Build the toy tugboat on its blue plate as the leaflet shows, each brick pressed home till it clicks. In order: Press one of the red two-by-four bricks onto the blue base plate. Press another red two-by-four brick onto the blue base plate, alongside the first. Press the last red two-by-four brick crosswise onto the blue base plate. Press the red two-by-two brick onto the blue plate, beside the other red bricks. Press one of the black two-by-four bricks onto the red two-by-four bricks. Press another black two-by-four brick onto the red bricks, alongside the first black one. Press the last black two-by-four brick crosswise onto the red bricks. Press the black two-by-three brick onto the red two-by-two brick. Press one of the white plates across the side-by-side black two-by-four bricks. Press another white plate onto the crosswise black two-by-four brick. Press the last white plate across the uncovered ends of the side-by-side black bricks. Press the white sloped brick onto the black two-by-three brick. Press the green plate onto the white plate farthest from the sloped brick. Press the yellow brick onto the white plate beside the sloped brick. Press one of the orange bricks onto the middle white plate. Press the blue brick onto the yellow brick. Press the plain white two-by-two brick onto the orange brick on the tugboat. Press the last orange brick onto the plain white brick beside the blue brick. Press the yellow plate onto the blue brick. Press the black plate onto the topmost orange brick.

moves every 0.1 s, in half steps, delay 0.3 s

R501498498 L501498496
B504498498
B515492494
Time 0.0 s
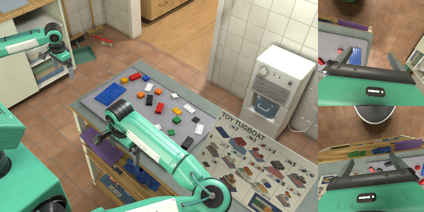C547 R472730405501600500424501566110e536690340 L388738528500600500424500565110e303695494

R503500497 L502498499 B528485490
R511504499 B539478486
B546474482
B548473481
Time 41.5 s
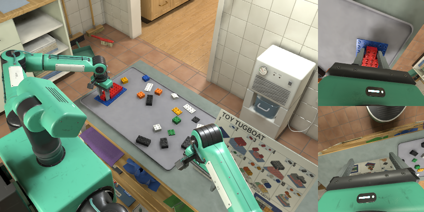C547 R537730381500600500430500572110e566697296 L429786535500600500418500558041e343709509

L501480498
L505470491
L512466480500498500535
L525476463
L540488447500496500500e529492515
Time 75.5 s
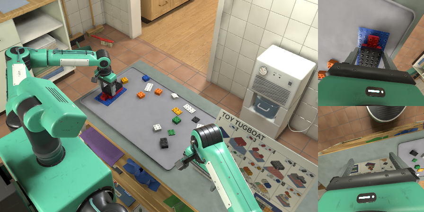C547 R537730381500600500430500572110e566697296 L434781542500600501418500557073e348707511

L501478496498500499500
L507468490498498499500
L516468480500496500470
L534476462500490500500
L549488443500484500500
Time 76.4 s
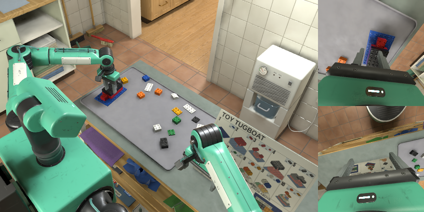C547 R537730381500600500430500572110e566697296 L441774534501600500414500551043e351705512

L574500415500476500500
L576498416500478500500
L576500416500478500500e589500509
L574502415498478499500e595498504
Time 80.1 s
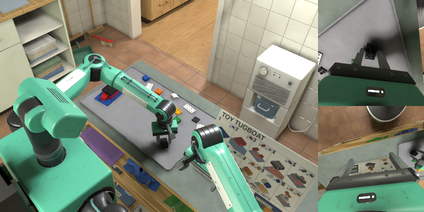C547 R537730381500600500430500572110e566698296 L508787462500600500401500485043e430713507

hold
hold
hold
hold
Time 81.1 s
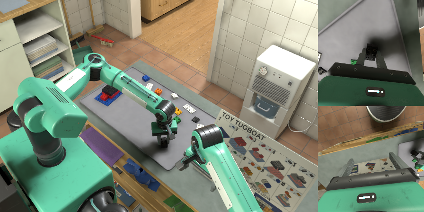C547 R537730380500600500430500572110e566697296 L508787462500600500401500486031e430712507

L434446558500518500500
L428454563500520500500e414472525
L426468564500520500500e409478522
L426482564499518502500e412486517
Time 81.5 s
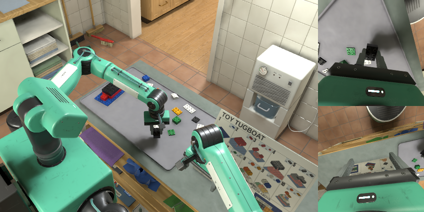C547 R537730381500600500430500572110e566697296 L498777471500600500400500495031e419708512

L426492564499518502500
L428498565500520500500
L426500564500520500500
L426498562502518501500
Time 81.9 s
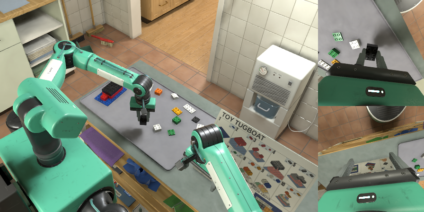C547 R537730381500600500430500572110e566698296 L482771485500600500400500509031e399703517

L428498563502518501500
L428498563500520500500e424498491
L428498563500520500500e420494488
L428498563500520500500
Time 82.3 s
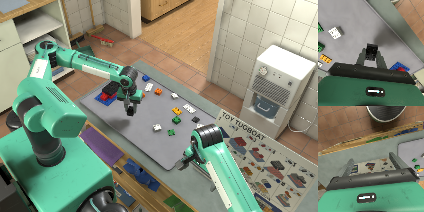C547 R537730381500600500430500572110e566697296 L466771498500600500403500524031e379704518

L428500563500518500500
L428498565502518501500
L428500565502520501500
L429500561500520500500
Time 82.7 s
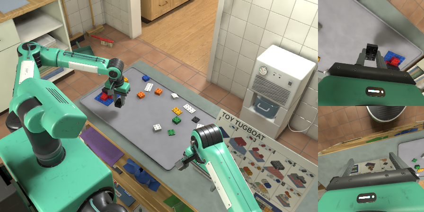C547 R537730381500600500430500572110e566698296 L451771512501600500408501538031e361704515

L434504556500518500500e450500479
L445512547502514501500e465496484
L456520537502512501500
L473526523
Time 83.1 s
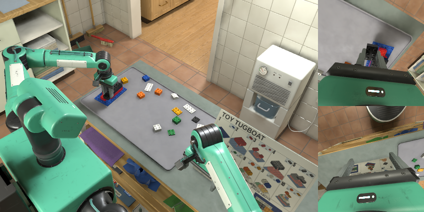C547 R537730381500600500430500572110e566698296 L436772526501600500414501551031e346705510

L484528512500504500500
L493522504
L498512499
L501504498
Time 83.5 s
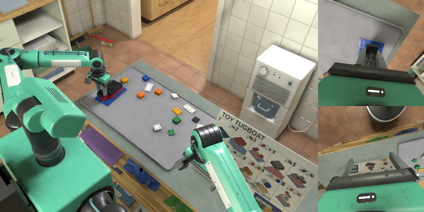C547 R537730381500600500430500572110e566698296 L428777533501600500418500557031e340706507

hold
hold
hold
hold
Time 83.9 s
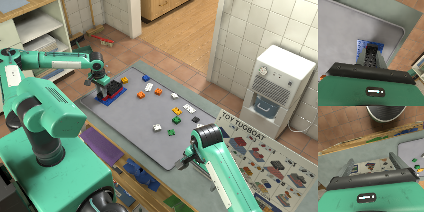C547 R537730381500600500430500572110e566698296 L427780534500600500418500558031e340706507

hold
L501496496
L502496494
hold
L501498498
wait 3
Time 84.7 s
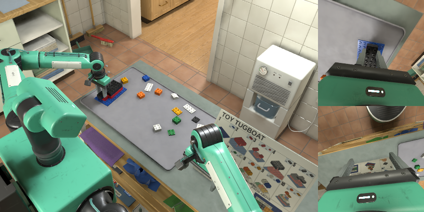C547 R537730381500600500430500572110e566698296 L427779533500600500418500557031e340706508

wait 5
L502500501
L504500501500498500500
L504502501
L502502501
L500502500
L498502499
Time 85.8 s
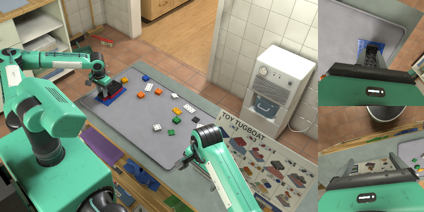C547 R537730381500600500430500572110e566698296 L428780534500600500418500557031e340706508

L498502499
L498504499
L498510499
L498518499
L498522499
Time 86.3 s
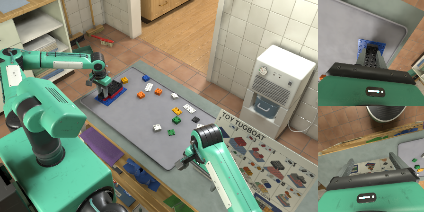C547 R537730381500600500430500572110e566698296 L428780534500600500418500557031e341707508

L498526499
hold
hold
hold
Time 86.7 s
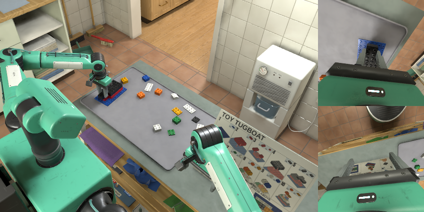C547 R537730380500600500430500572110e566698296 L428781534500600501418500557031e341707508

hold
L499508498
L499504498
L499500498
L499498498500500500510
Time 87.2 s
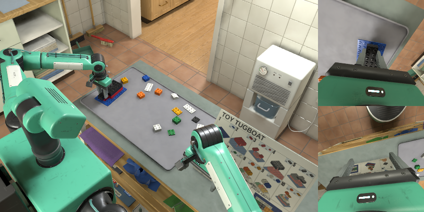C547 R537730380500600500430500572110e566698296 L428782534500600500418500557031e341707508

L499496498
hold
hold
hold
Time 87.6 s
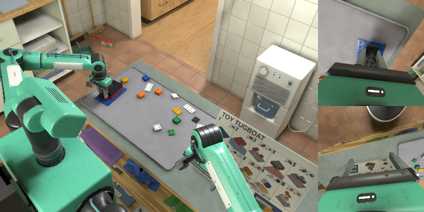C547 R537730381500600500430500572110e566698296 L428782534500600500418500557032e341707508

hold
L498490499
L501478498
L510466494
L522464488500498500496
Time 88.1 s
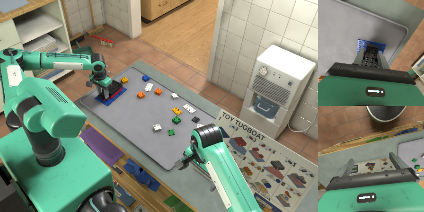C547 R537730381500600500430500572110e566698296 L428782534500600500418500557041e341707508

L546474478
L569486470500496500500
L588494462500494500500e583492530
L599498458500492500500e591492530
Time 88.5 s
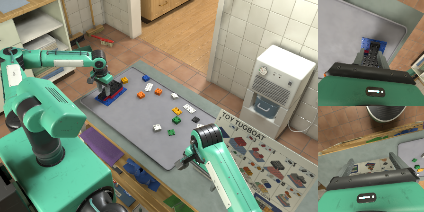C547 R536730381500600500430500572110e566698296 L432775533500600500417500556041e342706509

L604498455500492500500e603492527
L602498454500492500500
L602498456500494500500
L602498456501494498500
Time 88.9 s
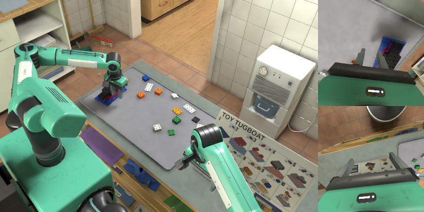C547 R537730381500600500430500572110e566698296 L451774525500600500415500552037e358705514

L604498455501492498500
L602498454500492500500e611502498
L602500454500494500500e608496491
L602500456501494498500
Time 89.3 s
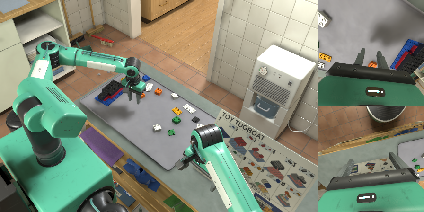C547 R537730381500600500430500572110e566698296 L474774516500600500412500548037e380705518

L601502458501492498500
L602504456501492498500
L602508456501492498500e607510466
L602508456501494498500e608508458
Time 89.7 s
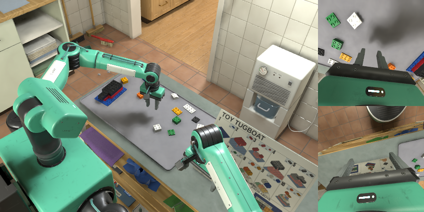C547 R537730381500600500430500572110e566698296 L497775506500600500410500543037e403705517

L602508456501494498500e607510451
L602508456500492500500
L601506458501492498500
L599506458501494498500
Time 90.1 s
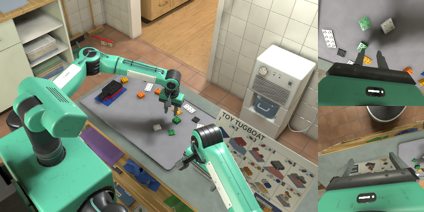C547 R537730381500600500430500572110e566697296 L519777497500600500407500538037e425706510

L588504462501494498500
L573502469501494498500e576508430
L552502479
L530500488502498499500
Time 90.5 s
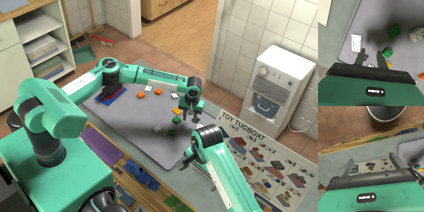C547 R537730380500600500430500572110e566698296 L542779488500600499405500533037e447710496

hold
L500496500
hold
hold
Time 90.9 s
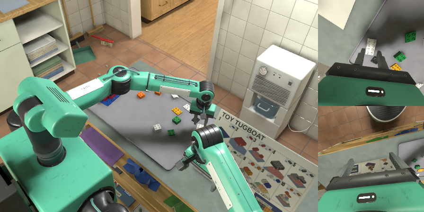C547 R537730380500600500430500572110e566697296 L552779484500600500405500530037e459711485

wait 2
L496498501
L495498503
L495498503
hold
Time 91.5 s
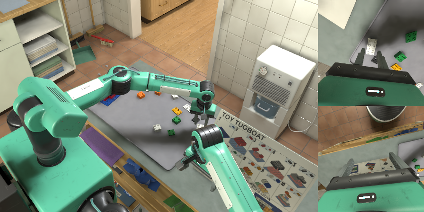C547 R537730380500600500430500572110e566697296 L552779484500600500405500530037e460711484

hold
L496506499
L496516499
L496528499
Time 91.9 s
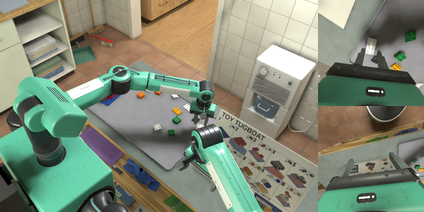C547 R537730380500600500430500572110e566697296 L552779484500600500405500530037e459711485

L496534499
L498530499
L498520501
hold
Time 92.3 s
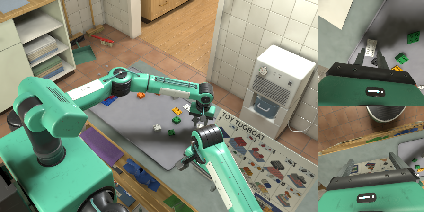C547 R537730380500600500430500572110e566697296 L552784484500600500405500530037e459713484

hold
L496498499500500500489
hold
hold
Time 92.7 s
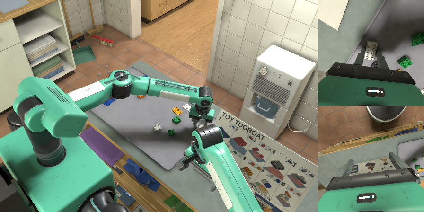C547 R537730380500600500430500572110e566697296 L552788484500600500405500530037e460716484

hold
hold
hold
hold
L498498499
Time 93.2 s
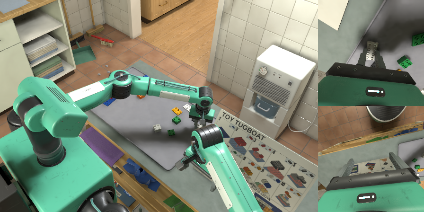C547 R537730380500600500430500572110e566697296 L552788484500600500405500530026e460716484

L498500499500500500486
hold
hold
L496500501
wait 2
L496492501
L493482502500502500500
L483462508498508499500
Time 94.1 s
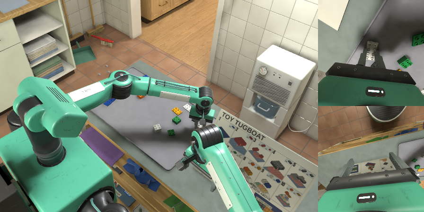C547 R537730380500600500430500572110e566697296 L552788484500600500405500530025e460716483

L468446516498514499500
L446440530501524498500e452460553
L426446539500532500500
L418464545499536502500
